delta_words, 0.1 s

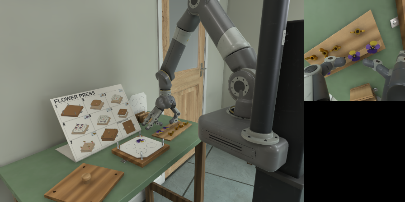R 67 435 1058, 0 100 0, -94 0 -35, 43, tips 0 -34 158, 30 122 159, 0 32 160, -30 125 157. Base. Camera 1279, -1 27 96, 100 3 0

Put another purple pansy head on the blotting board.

R left 1 down 10 ccw 1t500500500i500503497m500500500r500499501 B500500500
